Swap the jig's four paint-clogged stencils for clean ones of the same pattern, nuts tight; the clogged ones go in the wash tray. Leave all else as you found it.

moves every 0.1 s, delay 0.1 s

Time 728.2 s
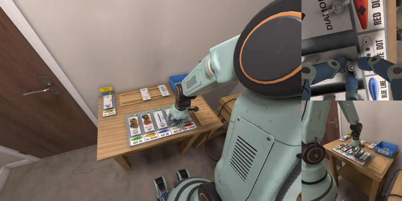C549 R537646335500600500455500411017t500484647i515509647m486508647e544514283 E484550

R500500499500507500500i496497500m505497499
R500500499500512500500i496498500m501500499
R501500500499518500500t500503499i499500500m502499499
R501500500499524500500t500508496i492496495m509496495
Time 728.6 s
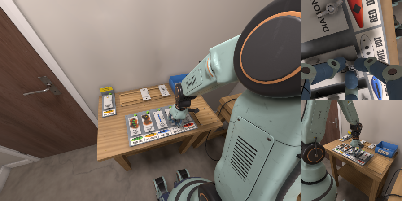C549 R537646335500600500445501416012t500483647i511506647m489505647e544514283 E484550

R500500500500528500500t500514493i486492490m516491490
R500500499501528500500t500517491i481489487m520489487
R500500499500528500500t500515493i482490488
R501500499500528500500t500512494i483490489
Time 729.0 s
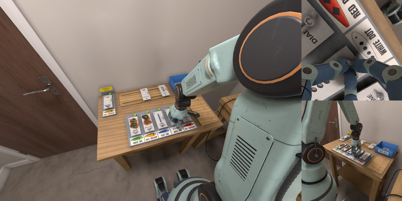C549 R537646335500600500418500443005t500488645i509506645m491502645e544514283 E484550

R501501499500528500500t500508496i488492493m514497493
R501501499500528500500t500504498i493495496m509500496
R501501499500528500500t500501499i497497498m505502498
R500501499500528500500
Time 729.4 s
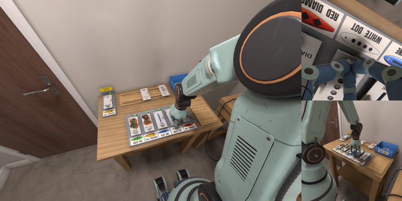C549 R537646336500600500402500482003t500489645i508505645m493501645e544514283 E484550

R500501499500528500500
R500501498500527500500
R500501498500528500500
R500501498499528500500
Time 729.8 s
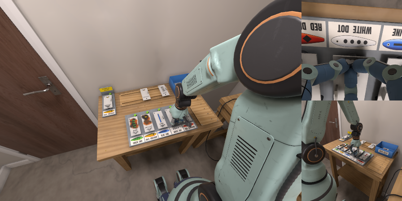C549 R537646336500600500403500523004t500487645i509505645m494502644e544514283 E484550

R499501498499528500500
R499501498500526500500
R499501497500520500500
R499500499500499500500
